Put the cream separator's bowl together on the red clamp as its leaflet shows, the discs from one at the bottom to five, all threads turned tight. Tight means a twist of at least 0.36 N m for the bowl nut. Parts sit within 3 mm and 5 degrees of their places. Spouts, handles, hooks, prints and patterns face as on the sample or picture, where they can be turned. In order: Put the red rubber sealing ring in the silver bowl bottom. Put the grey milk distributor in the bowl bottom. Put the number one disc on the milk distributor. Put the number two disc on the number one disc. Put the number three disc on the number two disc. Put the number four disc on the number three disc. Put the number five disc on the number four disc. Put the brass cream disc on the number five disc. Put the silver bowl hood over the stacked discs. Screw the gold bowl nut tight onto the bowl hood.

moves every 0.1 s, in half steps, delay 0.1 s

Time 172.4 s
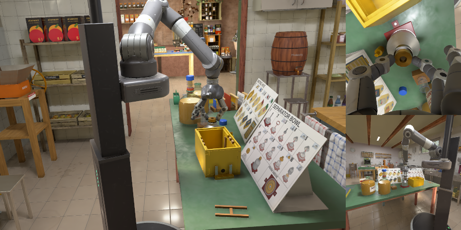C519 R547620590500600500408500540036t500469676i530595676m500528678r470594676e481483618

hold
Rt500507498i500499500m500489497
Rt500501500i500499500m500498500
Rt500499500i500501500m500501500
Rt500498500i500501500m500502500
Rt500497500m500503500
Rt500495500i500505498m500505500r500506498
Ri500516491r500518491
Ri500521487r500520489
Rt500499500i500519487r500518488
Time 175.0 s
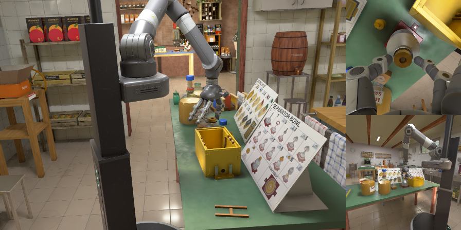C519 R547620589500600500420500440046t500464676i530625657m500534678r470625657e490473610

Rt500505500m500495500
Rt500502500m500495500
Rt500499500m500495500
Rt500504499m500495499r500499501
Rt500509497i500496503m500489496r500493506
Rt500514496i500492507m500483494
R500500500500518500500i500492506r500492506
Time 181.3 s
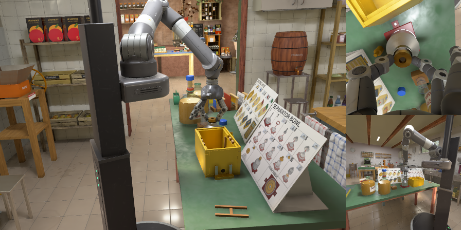C519 R547620590500600500408500539035t500468676i530604672m500527678r470598675e481483618

Ri500497501
Rt500510497m500486495
Rt500504499i500501500m500494498
Rt500499500m500501500
Rt500498500m500502500
Rt500497500m500503500
Rt500497500m500504500
Rt500496500i500510494m500506500r500512493
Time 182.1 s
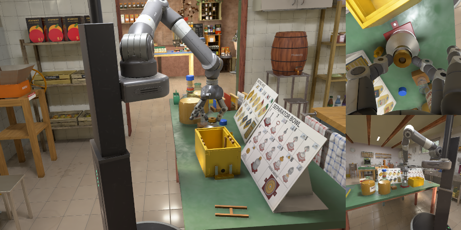C519 R546620590500600500408500540043t500465676i530601674m500530678r470595676e481483618

Ri500512492r500517491
Rt500499500i500511493r500517490
Ri500509493r500516489
Ri500510492r500512491
R500500500500488500500i500509493r500510492
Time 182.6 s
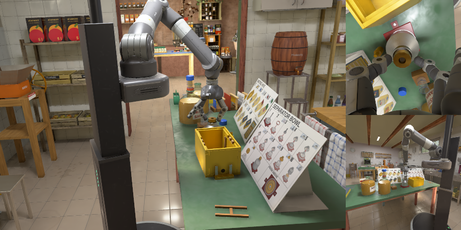C519 R546620590500600500408500540049t500462676i530617664m500535678r470619662e481483618

R500500500500474500500i500508493
R501500498500460500500
R500500500500446500500
R500500500500428500500r500501499
R499498497500416500500
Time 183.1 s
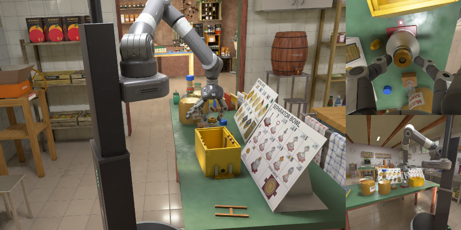C519 R547621589500600500400500495049t500462676i530624657m500535678r470624658e485479615

R500498500500420500500
R500500500500434500500e514484486
R500500500500460500500
R498500499500486500500r500502498
hold
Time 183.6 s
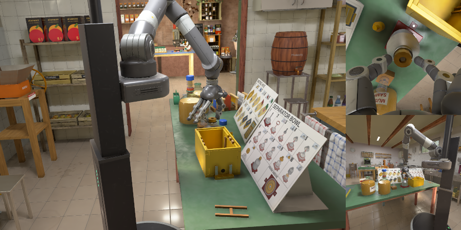C519 R546620589500600500415500447049t500462676i530625657m500535678r470623658e488474611

hold
Rt500503500m500498500r500502498
Rt500505500m500495500
Rt500505500r500502498
Rt500505500m500495500
Rt500501500m500496500
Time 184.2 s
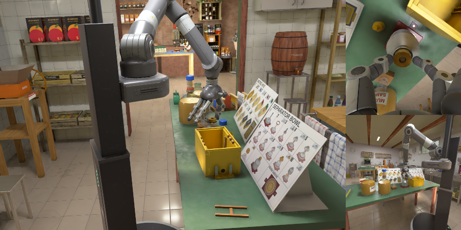C519 R546620589500600500415500448041t500466676i530625657m500531678r470622659e488474611

Rm500496500
Rt500503499m500498499
Rt500508498i500496504m500492498r500500499
Rt500512497i500493506m500486496r500496503
Rt500513497i500493506m500483495r500493506
R500500500500502500500t500513497i500492506m500483495r500494505
R500500500500518500500i500492506r500495503
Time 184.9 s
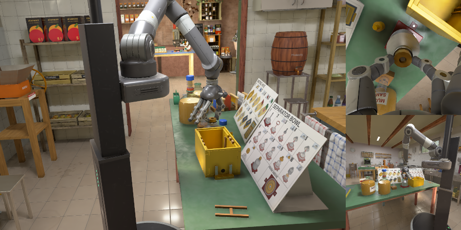C519 R547620589500600500415500448036t500468676i530619662m500528678r470615665e488474611

R500500500500540500500i500492506r500496503
R500500500500560500500i500492505r500498502
R498500499500576500500i500492505
R498500499500582500500i500492505
R498500499500582500500i500492504r500498501
